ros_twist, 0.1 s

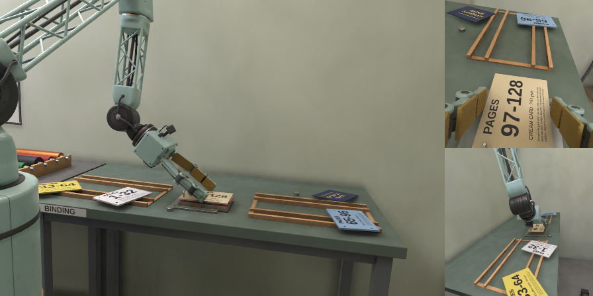R 553 -291 48, 13 -79 -60, -99 -16 1, 104. Base. Camera -452 -705 369, 93 34 -17, 35 -94 5

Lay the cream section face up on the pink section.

twist: {linear: {x: 0.000, y: 0.000, z: -0.007}, angular: {x: 0.00, y: 0.00, z: 0.00}}
gripper: {position: 0.094}
cmd_vel: {linear: {x: 0.000, y: 0.000}, angular: {z: 0.00}}
